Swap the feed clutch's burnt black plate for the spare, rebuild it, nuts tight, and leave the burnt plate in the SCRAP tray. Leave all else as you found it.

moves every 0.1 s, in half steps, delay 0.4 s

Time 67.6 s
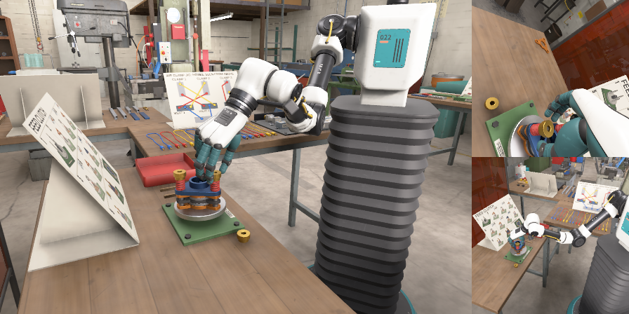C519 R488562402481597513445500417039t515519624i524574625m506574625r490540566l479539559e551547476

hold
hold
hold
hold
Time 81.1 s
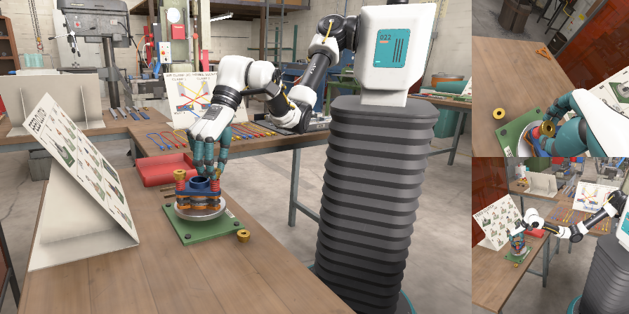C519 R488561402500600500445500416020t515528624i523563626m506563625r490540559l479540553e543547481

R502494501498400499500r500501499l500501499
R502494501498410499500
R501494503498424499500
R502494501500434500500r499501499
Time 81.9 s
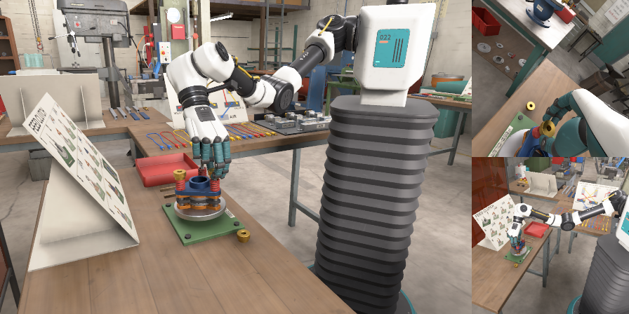C519 R488561402500600500554500416020t515528624i524563626m506563625r490542556l478542551e527528476

R504482501
R504476501
R504474501
hold
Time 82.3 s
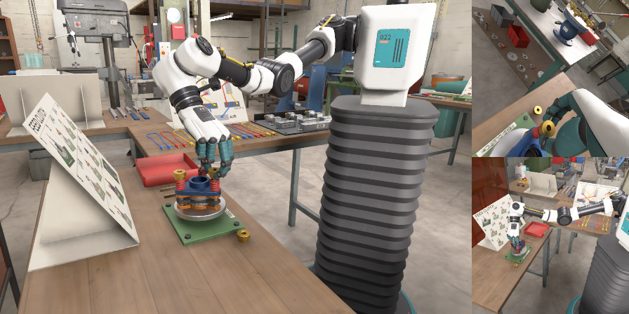C519 R488561402500600500573500432020t515528624i524563626m506563625r490543556l478542551e525518470

R503492503
hold
hold
hold
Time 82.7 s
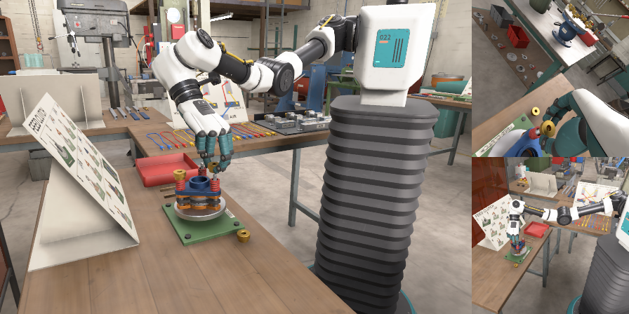C519 R488557402500600500573500432020t515528624i523563626m506563625r490543556l478542551e525517470

Rt500518495
R506496502
R507496503
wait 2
R509492488500516500500
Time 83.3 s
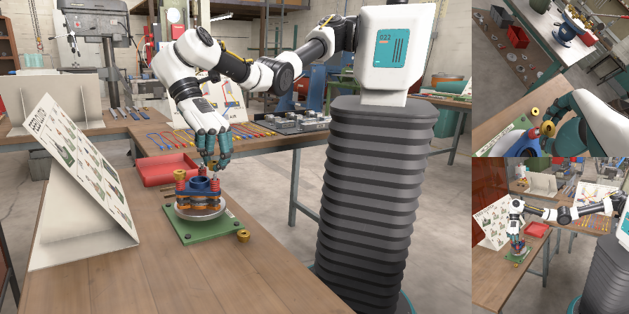C519 R488557402500600500573500432020t515528624i523563626m506563625r490543556l478542551e525517470

R514488475500530500500
R519488469500536500500t503519494m500491497
R519488467500538500500
R519498469500538500500
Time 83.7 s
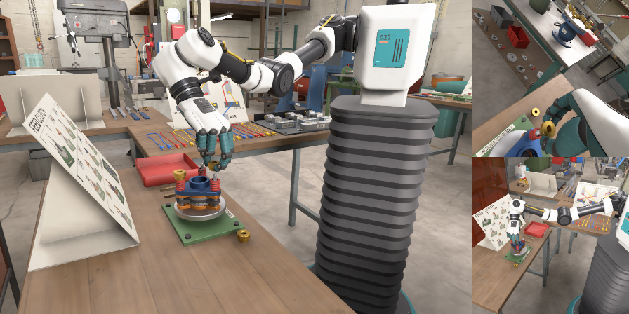C519 R488557402500600500573500432020t513528624i523562625m506563625r490543556l478542551e525518470

R519506469499536502500
R519524469499536502500
R517536466497538501500
R517546468500538500500
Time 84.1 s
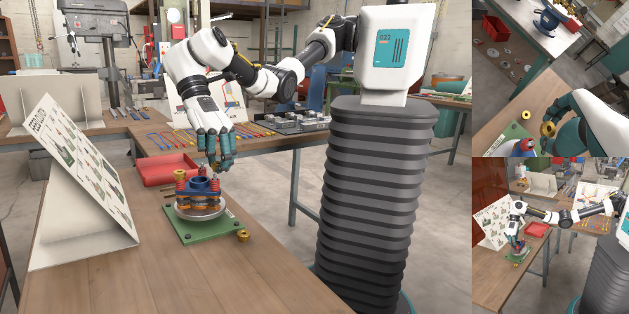C519 R491555396500600501555500417020t513528624i523562625m506563625r490543556l478542551e528523470

R517548468500538500500
R517546468499538502500
R519548469499538502500
R519546469499536502500
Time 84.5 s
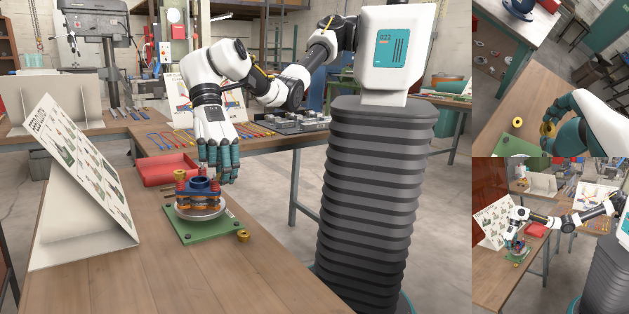C519 R494560389500600500531500405020t513528624i523562625m506563625r490543556l478542551e534529470

R519550469500536500500
R517550468499536502500t504519494
R517548468499538502500
R516548470499534502500
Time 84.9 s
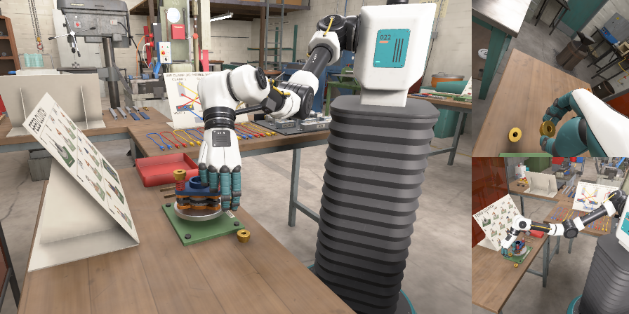C519 R497571382500600500505500400020t513528624i523562625m506563625r490543556l478542551e542534468

R514546475499528502500
R509536486499518502500
R506522496
hold
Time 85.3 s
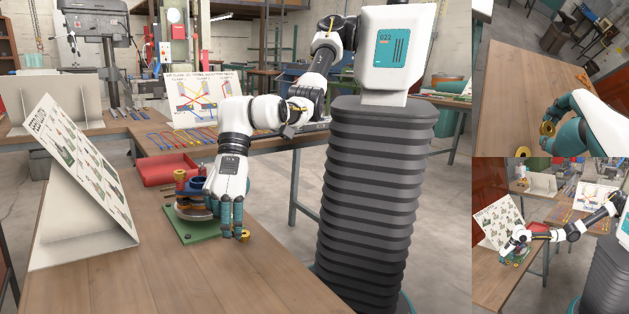C519 R500582375501600500479500402020t514528624i523563626m506563625r490543556l478542551e549535464

hold
hold
hold
R504498501t501510497i499494498m500495498
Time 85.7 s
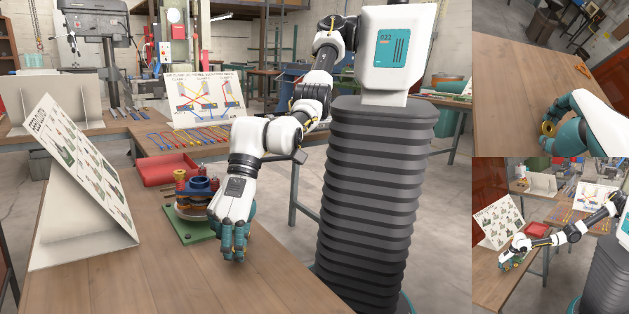C519 R501590372500600500465500406020t515528624i523563626m506563625r490543556l478542551e552532461

Rt500501500i500500501m500499500
Rt500498500i500502500m500502500
Rt500496500i500504500m500505500
Rt500492500i500510499m500510500r500499502l500499501
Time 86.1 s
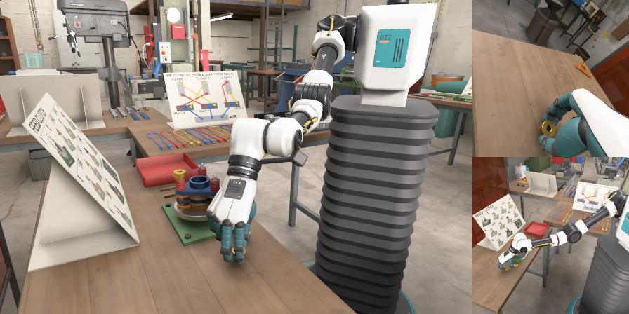C519 R501590372500600500465500406020t515528624i523563626m506563625r490543556l478542551e552532461

Ri500510500m500510500r501497503l501497503
Rt500497500i500506500m500506500r500498506l500498504
Rm500501500r500499504l501498506
Rr500500503
Rr500500502l501500504
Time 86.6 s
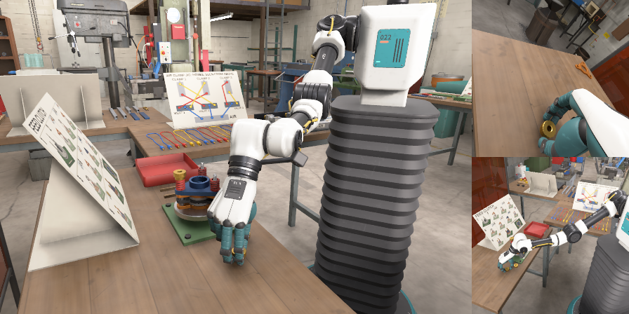C519 R501591372500600500465500406029t515523624i523567626m506568626r490542556l478542551e552532461

R502494501r500500502
Rr500500502
R501478503r500500502l500500501
R501454503r500500502
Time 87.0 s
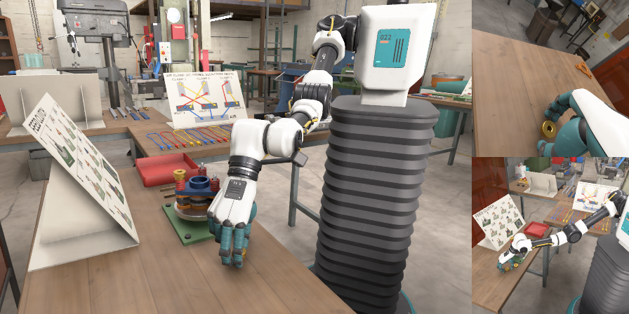C519 R501590372500600500465500406038t515520624i524573626m506573626r490540561l478539557e552532461

R494432510502506505500r500500502
R482426523506514513500
R472428534510520519500
R465434540513524522500
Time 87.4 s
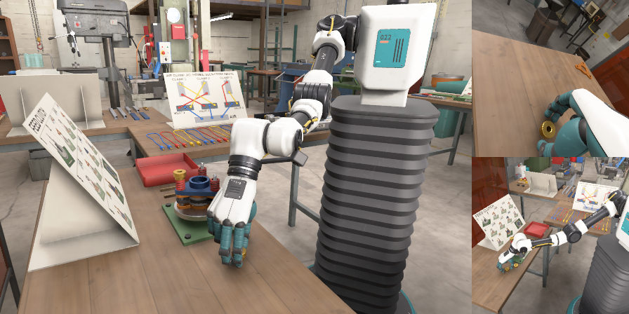C519 R501589372500600500465500406038t515520624i524573626m506573626r490540564l479539559e552533461

R462436543514528525500
R460438543514528525500
R460438543517528524500
R458438542519528522500
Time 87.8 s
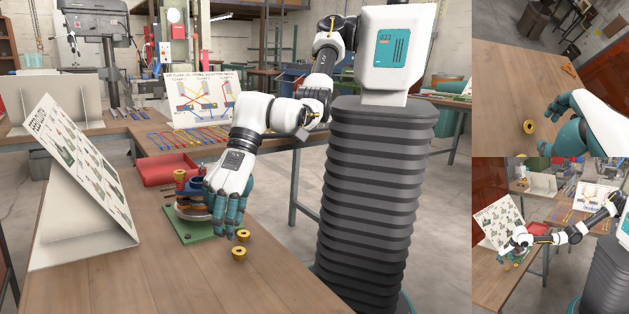C519 R497576376493600503458500409038t515520624i524573626m506573626r490540566l478539559e553535463

R458446542519528522500
R458456542519528522500
R458468542520526521500
R458478542523528519500
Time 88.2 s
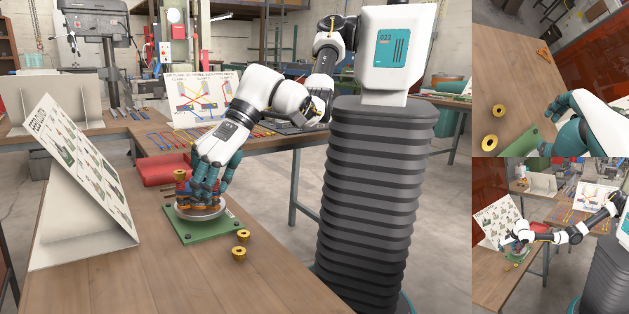C519 R488564385478596516441500419038t515520624i524573626m506573626r490540566l478539559e554535462

R459492540521526517500
R462506539521526517500
R471522532517520513500
R487534517
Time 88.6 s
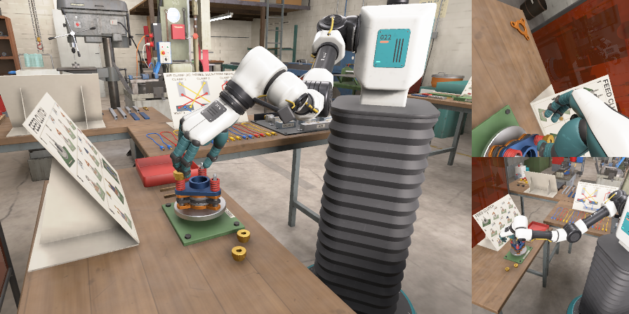C519 R479555394469589534426500433038t515520624i524573626m506573626r490540566l478539559e551530460

R500536504
R504530501
R504518501
R504506501
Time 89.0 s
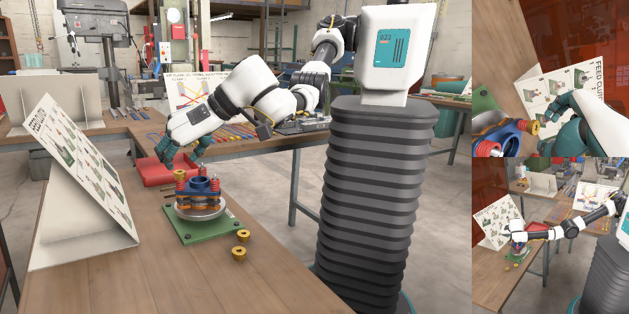C519 R470556402468579551415500447038t515520624i524573626m506573626r490540566l478539559e548524458

hold
hold
hold
hold
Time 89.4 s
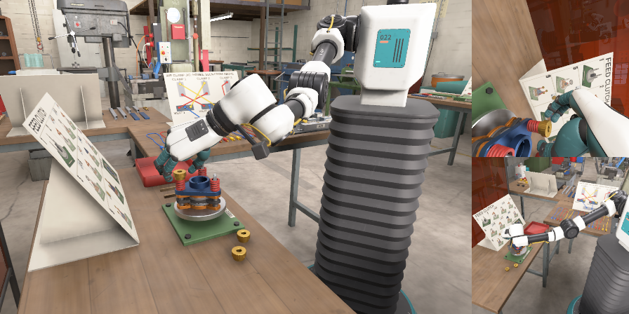C519 R470563403468579552415500447038t515520624i524573626m506573626r490540566l478539559e548525458

hold
R502494501
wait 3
Rt500505500i500494500m500495500
hold
Ri500494500m500494500
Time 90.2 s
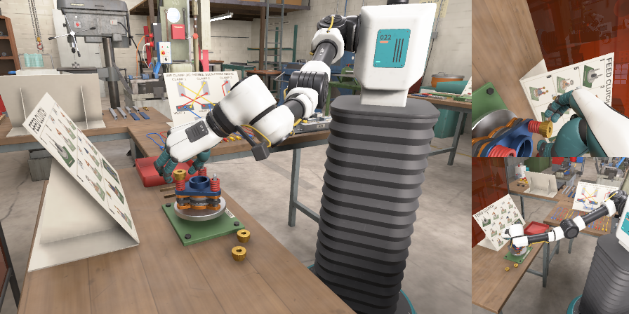C519 R470563402468579552415500447038t515520624i524573626m506573626r490540566l478539559e548525458

Rt500504501i500494500m500494500
Rt500503501i500494500m500494500
Rt500504500i500494500m500494500
Rt500502499i500498499m500498499
Rt502516495i499492497m500493496r500500499l501500499
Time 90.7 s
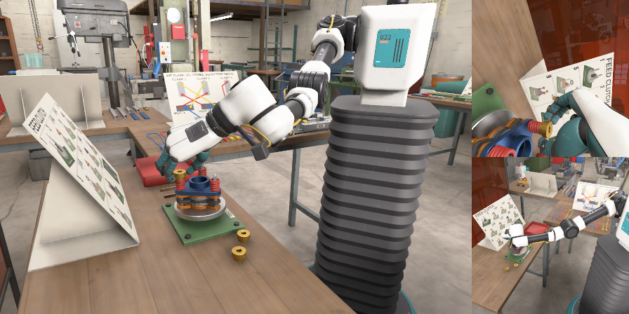C519 R470563402468579552415500447028t515525624i524568626m506568626r490540566l478539559e548525458

Rt503530489i498486494m500487493r500500497l501500497
Rt505538483i497480492m499482491
Ri497481493r500500497
Rt505536484r500500497l500500498
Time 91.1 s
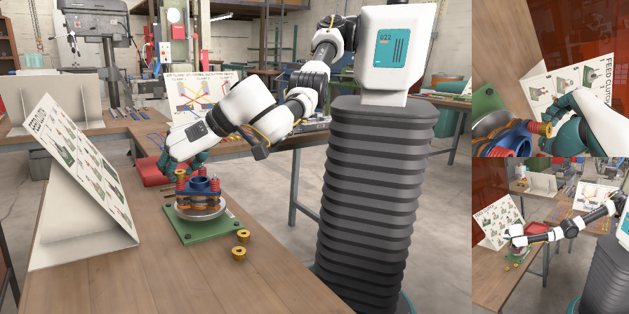C519 R469563402468579552415500447023t515526625i524564626m506564626r490540566l478539559e548524458

Rm500482491l500500498
Rr500500497l501501498
R502492501499498502500r500501497l501501498
R504492501499486502500
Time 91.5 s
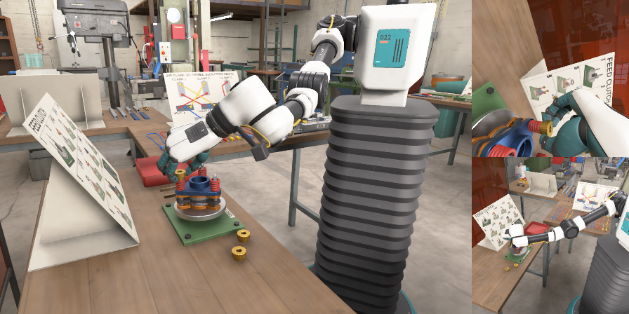C519 R470563403468579552415500447018t515530624i525562625m505564625r490540562l479539556e548525458

R506492502500474500500r500501498l500500498
R506492502500466500500
R506492502499468502500
R504492501499478502500t503534485r499501498l500501499
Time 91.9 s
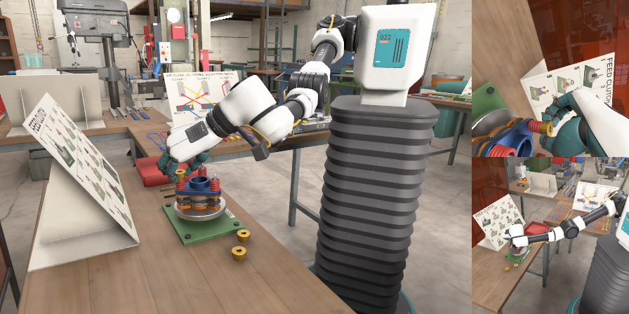C519 R470563403467579552416500446018t515530624i525562625m505564625r490540559l479540554e548525458

Rt501533485i495480492
hold
R503494499r500502499l500501499
R503492499497496501500
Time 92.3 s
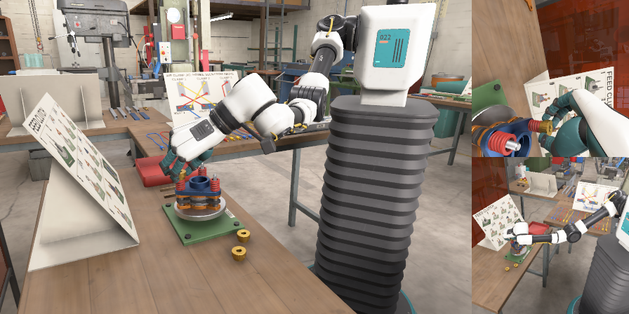C519 R470563403457579544429501430018t518531623i525563626m504564625r490541558l479540552e550535464

R502492501497484501500
R504492501499472502500
R504492501499476504500t499533485m501482491
hold
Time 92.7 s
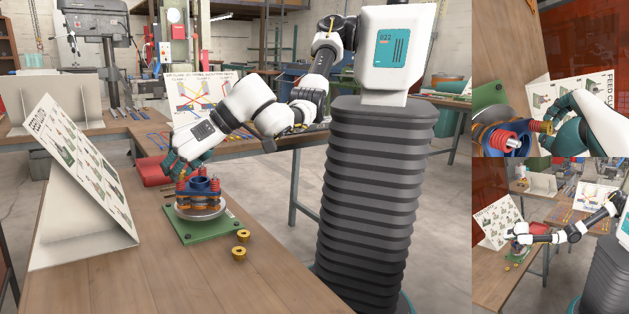C519 R470563403457579544430501429018t517531623i523564626m504564625r490542556l478542551e550536465

Rt497531487i498477491m501481491
hold
R503494499497494501500
R503494499497482501500t496532486
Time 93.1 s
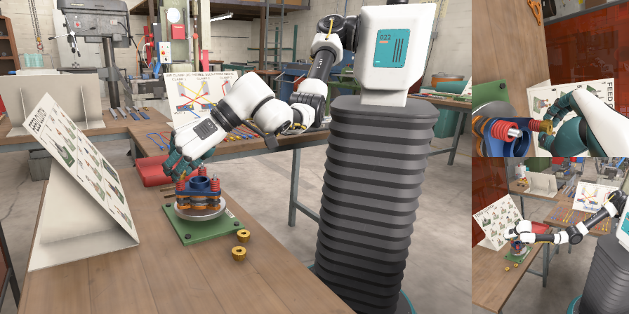C519 R470563403451579538440501420018t519531623i522565626m504564625r490543556l478542551e550540469

R504494501499470502500
R504494501499474502500
Rt495532486
hold
hold
